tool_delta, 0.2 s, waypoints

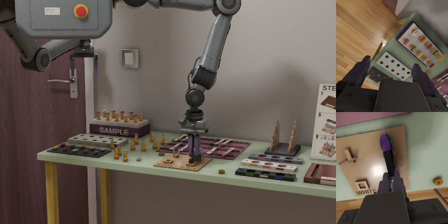R 99 533 1974, 0 100 0, 93 0 -37, 12. L -384 299 2482, 0 100 0, 99 0 13, 94. Base. Camera 582, 0 19 98, 100 0 0

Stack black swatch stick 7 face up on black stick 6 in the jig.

R500500507500500500496 B500500500
